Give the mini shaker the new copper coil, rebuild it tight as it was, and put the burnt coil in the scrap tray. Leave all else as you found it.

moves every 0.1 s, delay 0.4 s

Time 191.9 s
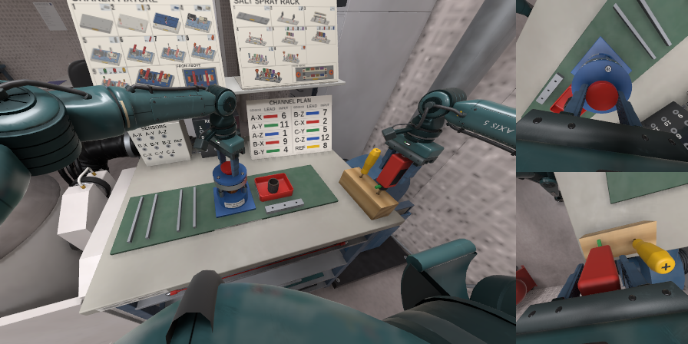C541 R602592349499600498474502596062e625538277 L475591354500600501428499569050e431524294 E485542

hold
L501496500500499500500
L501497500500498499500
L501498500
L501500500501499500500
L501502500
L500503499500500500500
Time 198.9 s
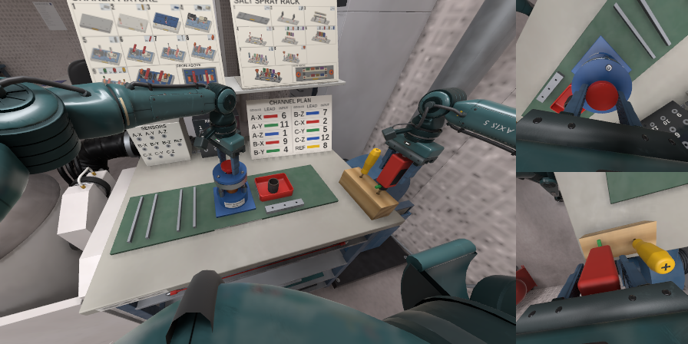C541 R602592349499600498474501596062e625538277 L476590355501600502428499569050e431523294 E485542

L500500499
L500502499
L499503499
L499502499
hold
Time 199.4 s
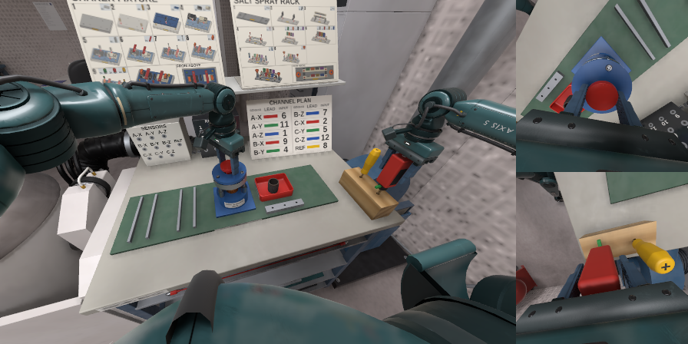C541 R602592349499600498474501596062e625538277 L475590355501600502426499568050e431523294 E485542

hold
L499498499
L499495499
L500494500
hold
hold
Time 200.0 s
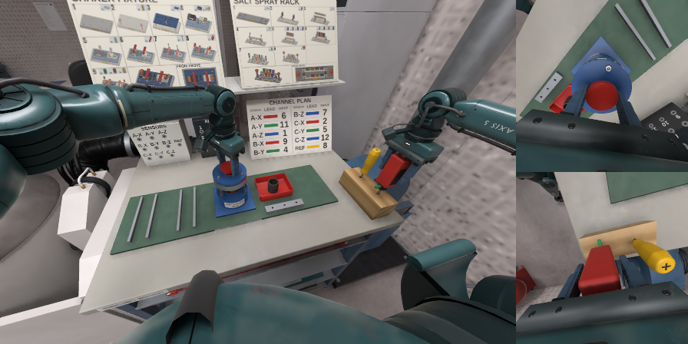C541 R602592349499600498474501596062e625538277 L475591355500600502426499568050e430524295 E485542

hold
L501496500499501500500
L503497500499502501500
hold
L501500500
L500502500
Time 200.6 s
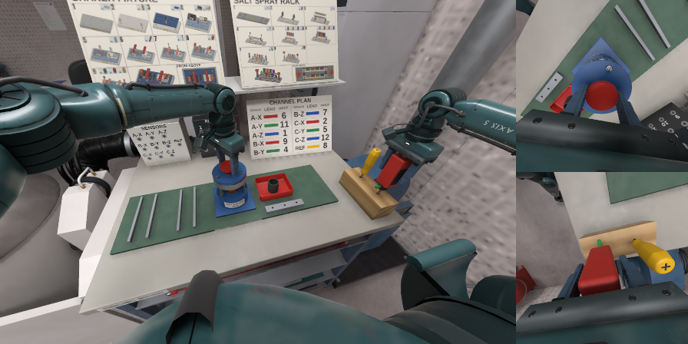C541 R602592349499600498474501596062e625538277 L475590354501600501426499568050e431523294 E485542

L501504499
hold
hold
L500498499
L500495499
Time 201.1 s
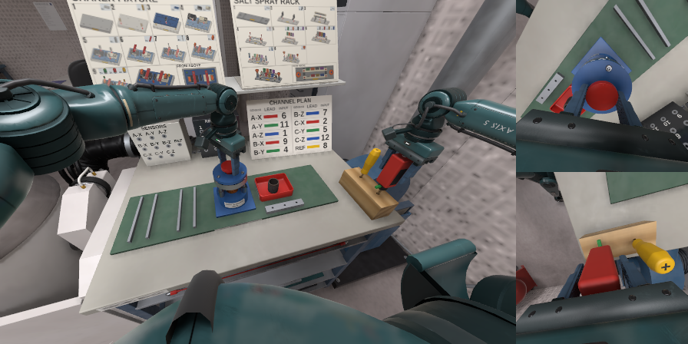C541 R602592349499600498474501596062e625538277 L476591355499600501428499569050e432524295 E485542

L500494500
L501494500
hold
hold
hold
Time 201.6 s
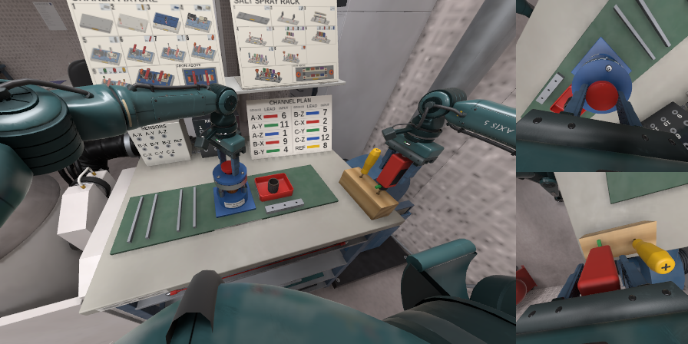C541 R602592349499600498474502596062e625538277 L476591354500600500428499569050e432524295 E485542

L499497500501499499500
hold
L499498501
L500500500500500499500
L500502500
L499503500
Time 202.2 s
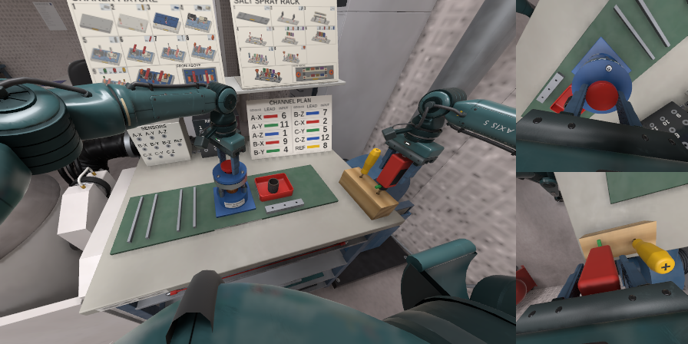C541 R602592349499600498474501596062e625538277 L476590355500600501427499568050e432524295 E485542

hold
L500501499
hold
hold
L500498500
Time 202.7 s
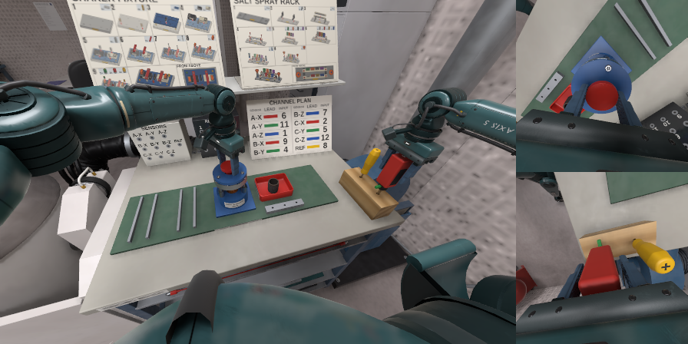C541 R602592349499600498474501596062e625538277 L475591355501600501427500568050e431525295 E485542

L500495500
L500494500
Le501495499
hold
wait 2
L500497498501502500500
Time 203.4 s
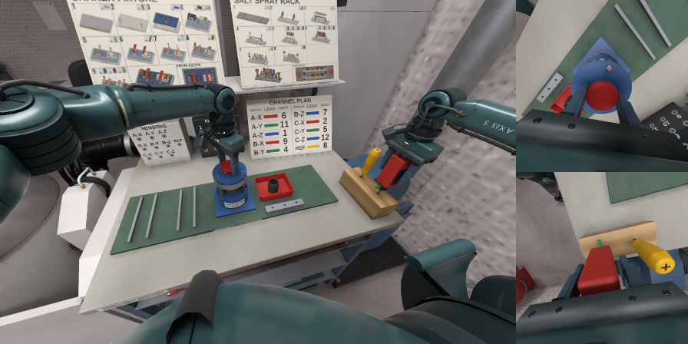C541 R602592349499600498474501596062e625538277 L475590355501600501427500568050e431524294 E485542

L500497497501504500500
L500498498500503500500
L500499499
L500502499
L500504499
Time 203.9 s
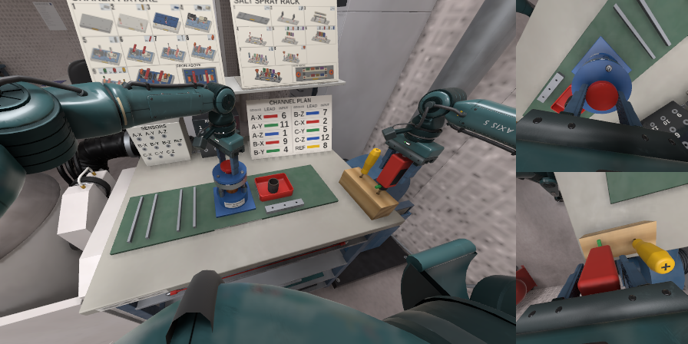C541 R602592349499600498474501596062e625538277 L475590354501600502429499570050e430523294 E485542

hold
hold
hold
L500498499
L500495499
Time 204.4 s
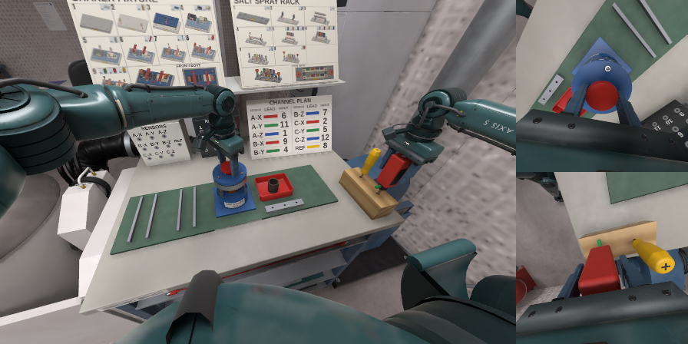C541 R602592349499600498474501596062e625538277 L475591354501600502430499571050e430524294 E485542

L500494499
hold
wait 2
L501496501500499500500
L502496502500497500500
L502498501
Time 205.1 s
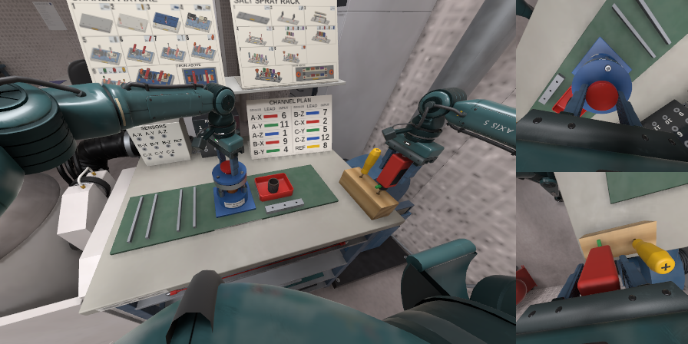C541 R602592349499600498474502596062e625538277 L475590354501600502430500571050e430523294 E485542

L501500500
L501502500
L501503500500500500500
L501502500
hold
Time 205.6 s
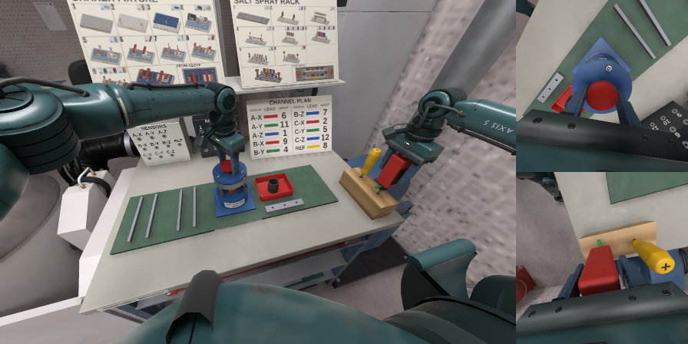C541 R602592349499600498474501596062e625538277 L476590355501600501428499569050e431524294 E485542

hold
hold
L500498500
L500495500
L500494500
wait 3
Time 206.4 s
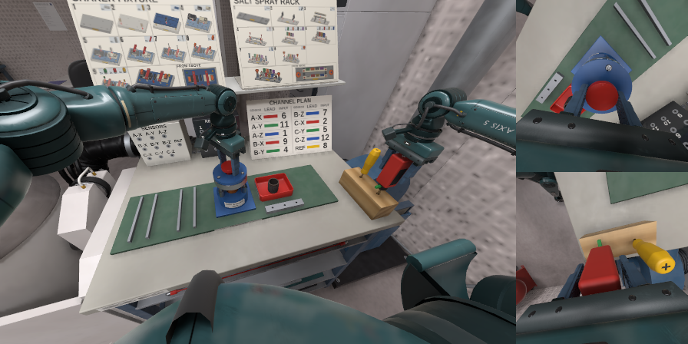C541 R602592349499600498474501596062e625538277 L476591355500600502428499569050e431524295 E485542

hold
L499497500
L498497499
L498498499
L499500500
L500502500
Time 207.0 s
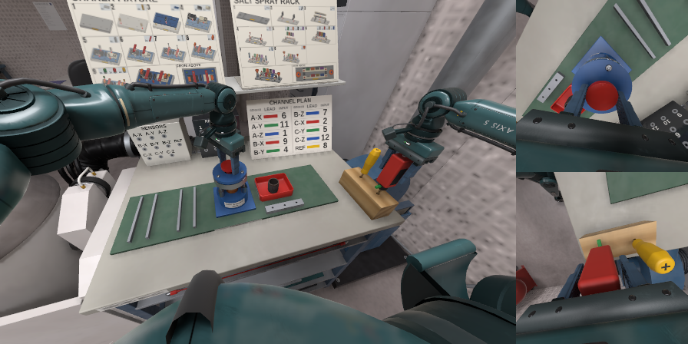C541 R602592349499600498474501596062e625538277 L476590355501600501428500569050e431524295 E485542

L500503500e502499500
L500502500e502498500
hold
hold
hold
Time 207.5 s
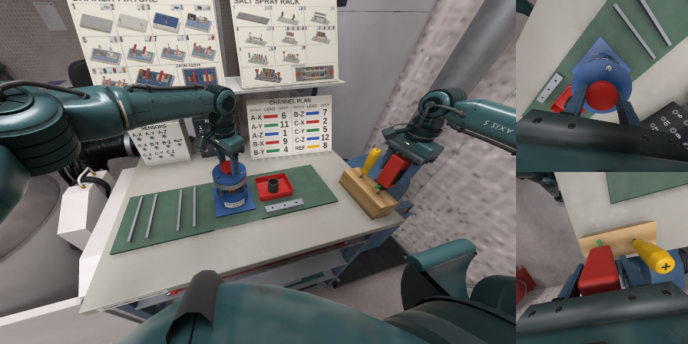C541 R602592349499600498474501596062e625538277 L475591355501600501428500569050e431525295 E485542

L500502499
L501506499
L501509499
L501513499
L501515499
L501517499
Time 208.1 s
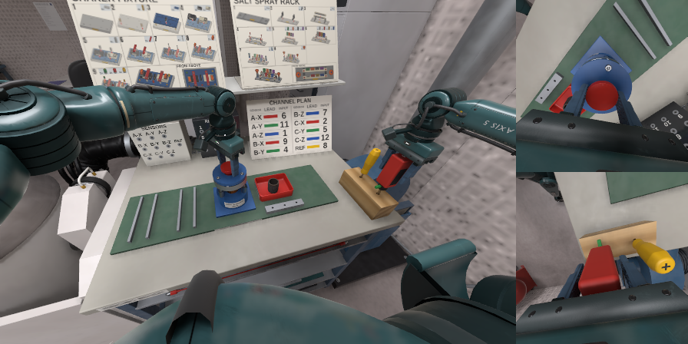C541 R602592349499600498474501596062e625538278 L475592355501600502428499569050e431524295 E485542

hold
hold
L501511499
L501505499
L501501499
L501497499
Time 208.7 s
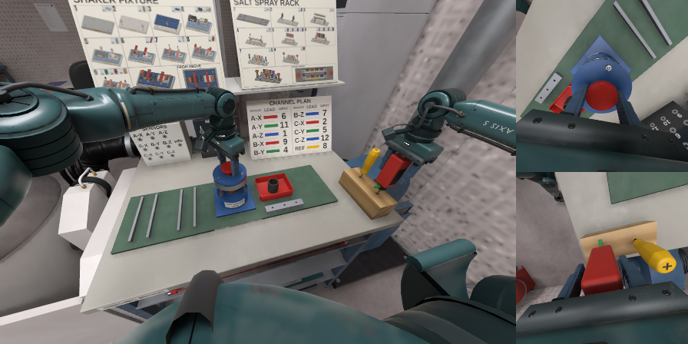C541 R602592349499600499474501596062e625538278 L475592356501600503428499569050e431525296 E485542

L501496499
L500496499
hold
hold
hold
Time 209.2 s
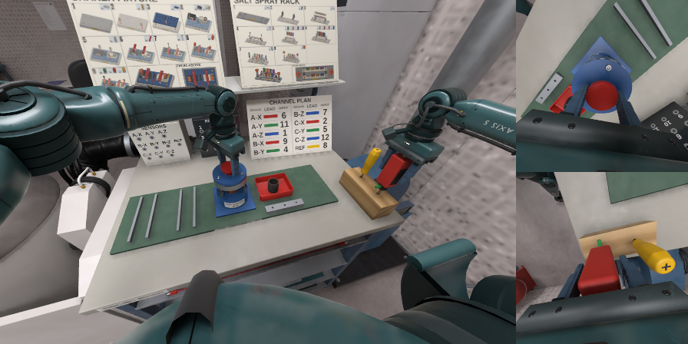C541 R602592349499600498474502596062e625538277 L476591355501600501428499569050e431525295 E485542

L500498499
L500499499
L500500499
L500501499
L500502499
hold
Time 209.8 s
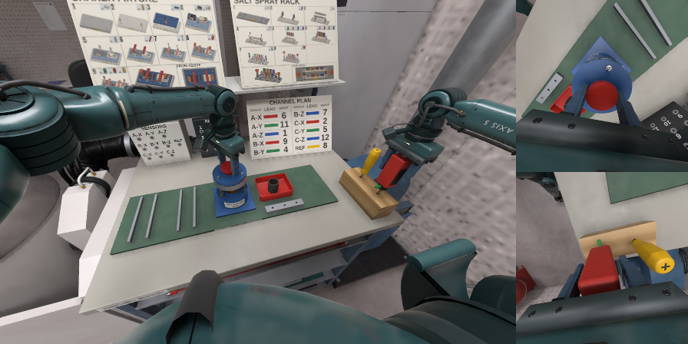C541 R602592349499600498474501596062e625538277 L475591355501600502428499569050e431524295 E485542

hold
hold
L500497500
L501495500
L501494500500502500500
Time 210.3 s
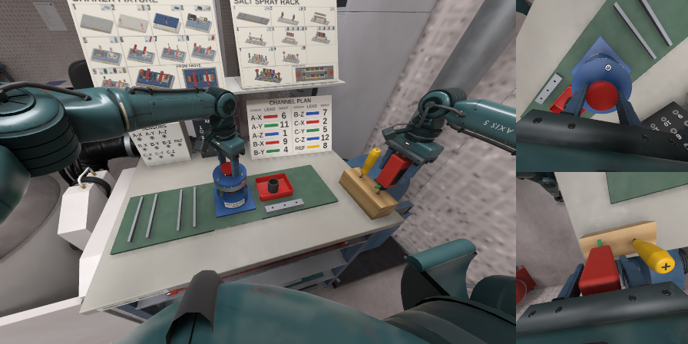C541 R602592349499600498474501596062e625538277 L475592355500600502428499569050e431525295 E485542

L501495500500503500500
L501497500
hold
L500500500e501498500
L500501500e501498500
L500502500
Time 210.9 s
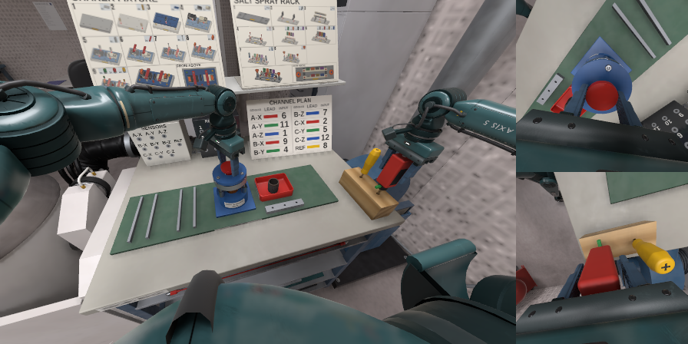C541 R602592349499600498474502596062e625538277 L475591355500600501429499571050e431525295 E485542

L500504500
hold
hold
L500501500
L500499499
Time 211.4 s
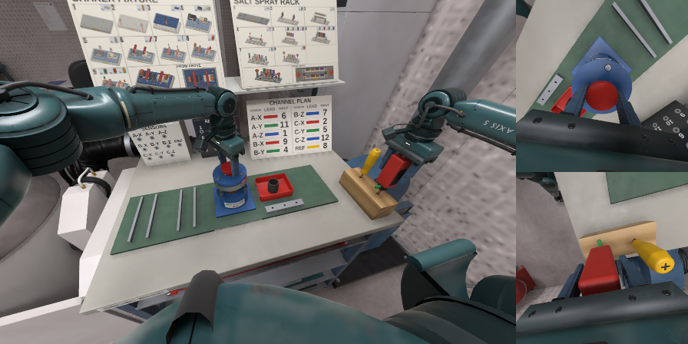C541 R602592349499600498474501596062e625538278 L476592355501600502430499571050e431525295 E485542

L501498499
hold
L502499498
hold
hold
